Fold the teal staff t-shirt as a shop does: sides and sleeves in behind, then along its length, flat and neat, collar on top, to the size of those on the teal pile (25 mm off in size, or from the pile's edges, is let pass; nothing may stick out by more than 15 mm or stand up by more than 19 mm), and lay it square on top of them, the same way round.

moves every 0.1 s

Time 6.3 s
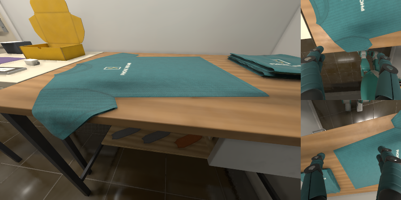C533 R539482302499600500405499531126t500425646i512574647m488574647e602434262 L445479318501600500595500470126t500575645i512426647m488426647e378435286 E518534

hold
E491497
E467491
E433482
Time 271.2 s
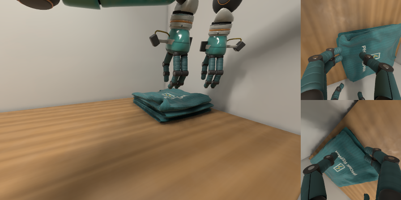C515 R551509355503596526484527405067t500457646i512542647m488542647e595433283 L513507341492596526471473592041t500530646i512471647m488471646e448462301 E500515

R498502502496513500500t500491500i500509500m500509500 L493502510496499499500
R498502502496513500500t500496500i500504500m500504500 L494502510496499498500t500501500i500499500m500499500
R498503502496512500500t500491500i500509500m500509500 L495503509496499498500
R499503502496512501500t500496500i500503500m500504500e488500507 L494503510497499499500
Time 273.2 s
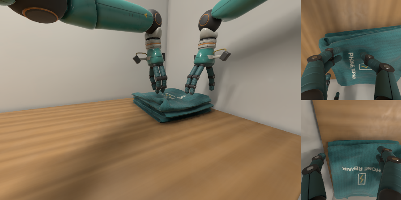C515 R549518358501600500414501449126t500426645i512573646m488573647e582441293 L503516360511599504468500595045t500531646i512469647m488469646e449467301 E500515

R500501500500503501500 L498501503499500499500
R500501500500502500500 L500501501
hold
hold
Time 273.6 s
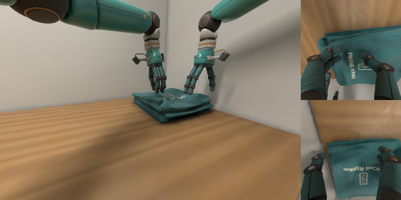C515 R549518358500600499412500452126t500425645i512574646m488574647e582442293 L503516361512599503468501595045t500531646i512469647m488469646e450467300 E500515

hold
R500502500 L499502500
R500504500 L499504500
R499507500 L500507500
R499510500 L500509500
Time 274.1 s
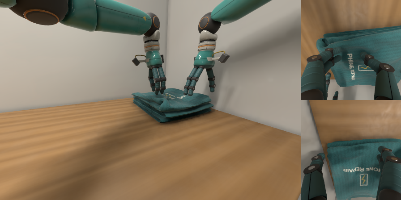C515 R549520358500600500412500452126t500425645i512574646m488574647e582443293 L503518361512599503468501595045t500531646i512469647m488469646e450468301 E500515

R499512500 L500510500
R499512500 L500511500
R499511500 L500511500
R500512500 L500511500
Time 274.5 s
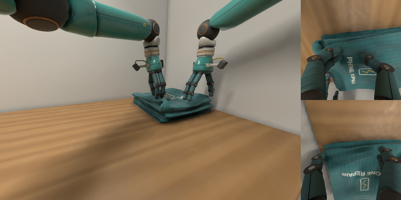C515 R548525358500600499412500452126t500425645i512574646m488574647e582445294 L503523361512599503468501595045t500531646i512469647m488469646e449471301 E500515

R500512500e498504502 L500510500
R499511500e497503502 L500510500
R499509500e499503501 L500509500
R500509499e501505501 L500509500
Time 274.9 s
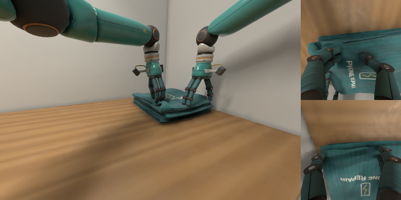C515 R548530358500600500412500452126t500425645i512574646m488574647e581447295 L503527361512599503468501595045t500531646i512469647m488469646e449473300 E500515

R500507500e500504501 L500507500t500501500
R500505501e499502501 L500505500
R500505500e499502501 L499505500
R500504500e499501501 L499505500
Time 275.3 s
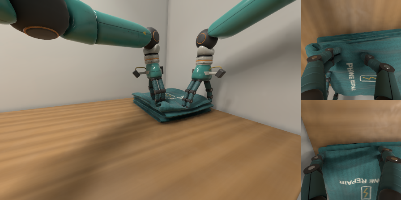C515 R548532358500600500412500452126t500425645i512574646m488575646e581448296 L503528361512599503468501595045t500532646i512470646m488469646e449474301 E500515

hold
R500504500m500499500
Lt500501500i500498501
Ri500499501
hold
Lt500504500i500495501m500497501
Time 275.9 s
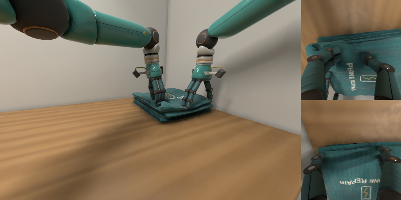C515 R548532358500600500412500452126t500425645i512574647m488575646e581448296 L503528361512599503468501595045t500532645i512470646m488469646e449474301 E500515

Rm500498501 L500504500
L501504499500499501500t500506500i500492501m500495501
L501504498t500506500i500491501m500494500
Ri500499500 L501504498500499500500t500507500i500490501m500493500
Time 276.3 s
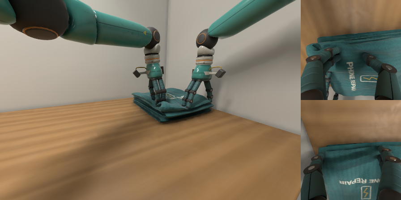C515 R548532358500600500412500452126t500425645i512574647m488574646e581448296 L503528360512599503467501594052t500536645i512467646m488466647e449474301 E500515

Rm500498501 L501504498t500507500i500489501m500492500
L501503497t500508500i500488500m500491500
L501503497500499501500t500507500i500487500m500491500
Rt500501501 L501504498t500508500i500487500m500490500
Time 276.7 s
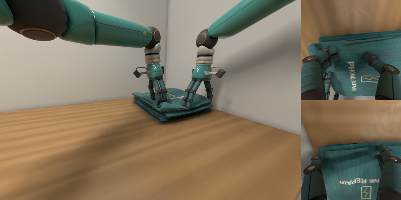C515 R548532358500600500412500452126t500424645i512574646m488574646e581448296 L503528359511599504466501594066t500542645i512459646m488460646e447475301 E500515

L502503498t500507500i500489500m500491500
L502503497t500508500i500488500m500490500
Rm500498501 L501503497500499501500m500492500
L501503498t500508500i500490499m500491499
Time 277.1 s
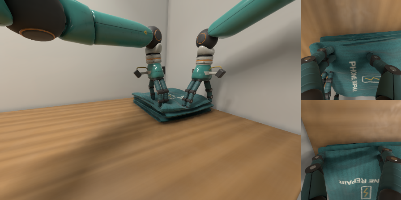C515 R548531358500600500412500452126t500425646i512574647m488574646e581448296 L504528358511599504465500594078t500548645i512451646m488453646e447475301 E500515

L501503498m500492499
Rt500501500 L502504497500499500500t500508500i500491499m500491499
Li500493500m500493500
L502503498t500506500i500492500m500493500
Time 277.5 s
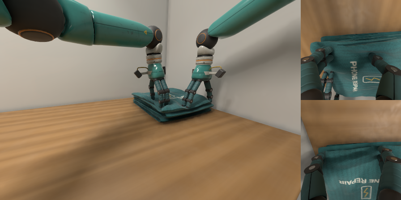C515 R548532358500600500412500452126t500425645i512574647m488574647e581448296 L504529357511599504464500593089t500553645i512448646m488447646e446475301 E500515

Rt500502500 L502503497500499501500
L502503497t500506500i500492500m500493500
L502503497
Ri500498501 L502504497500499500500t500505500i500491500m500494500
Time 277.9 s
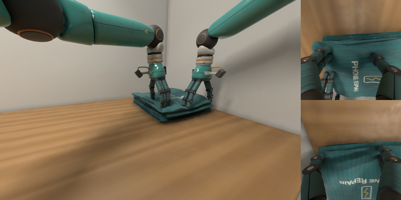C515 R548532358500600500412500452126t500425645i512574646m488574646e581448296 L505528356510599504463500593097t500558645i512445647m488442646e446475301 E500515

Rt500502501m500497501 L502504497
L502504497500499501500t500505499i500489499m500495500
L503504497
L503504497t500506499i500486498m500494500
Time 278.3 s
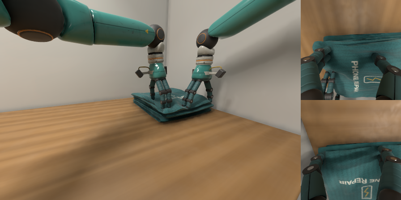C515 R548532358500600500412500452126t500425645i512574647m488574646e581448296 L505528355509599504462500593102t500561645i512444647m488439646e446475301 E500515

L503504496i500486498
Rt500502502 L503504496501499501500t500506499i500484497m500495499
Rm500497502 L503504497t500504500
L503504497500499500500t500505500i500486497m500494499
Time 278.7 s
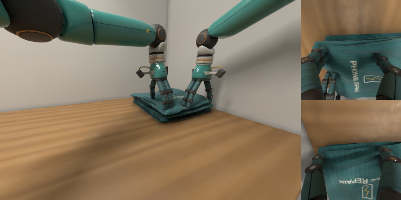C515 R548531358500600500412500452126t500425646i512574647m488574647e581448296 L506529354509599505461499592114t500567644i512434646m488436646e446475301 E500515

Ri500499500 L503504497500499500500
L503503497t500504500i500491498m500493500
Rt500502500m500497501 L502503498501499501500t500502500i500495499
L502503498t500503500i500496500m500494500
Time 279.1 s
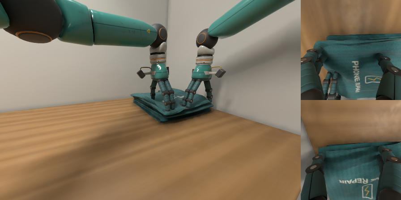C515 R548531358500600500412500452126t500425646i512574646m488574647e581448296 L507529353508600505460498592126t500571644i512424644m488430646e446475301 E500515

L502503498i500500501
Rm500497500 L502503498t500503500i500500501m500496499
L501502498500499501500t500501500i500502501
L501502498t500500501i500503502
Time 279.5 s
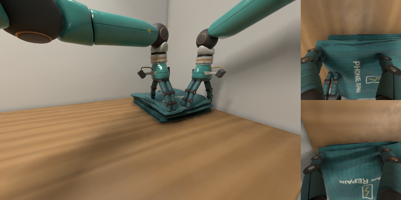C515 R548532358500600500412500452126t500425645i512574646m488574646e581448296 L507529352508600505459498591126t500574644i512424645m488427646e445476301 E500515

Lt500499501i500504502m500499500
L501503500t500495502i500505502m500503501
Rm500497502 Lt500491503i500508503m500507503
Ri500499501 Lt500487503i500511503m500510503
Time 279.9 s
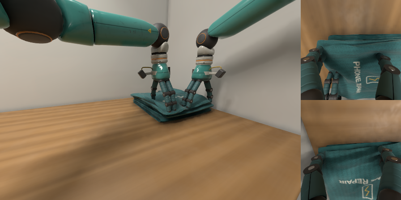C515 R548532358500600500412500452126t500425645i512574646m488574646e581448296 L507529352508600505459498591126t500571646i512427646m488429647e446475301 E500515

Lt500487503i500511503m500510503
hold
Lt500494501i500506502m500505501
Lt500498500i500504501m500503500
L500503501t500501500i500502501m500501500
R500502500 L500502501t500501500i500501500
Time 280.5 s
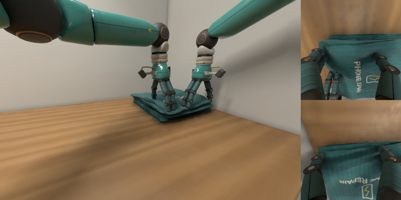C515 R548532358500600500412500452126t500425645i512574647m488574647e581448296 L508529352508600505459498591115t500565647i512432647m488434648e446475301 E500515

R500499500 L500499501
R500495500i500499500m500497501 L500495501t500501500m500500499
R500491500t500502501m500497501 L500491501t500502499
R500487500t500500501m500499500 L500488500
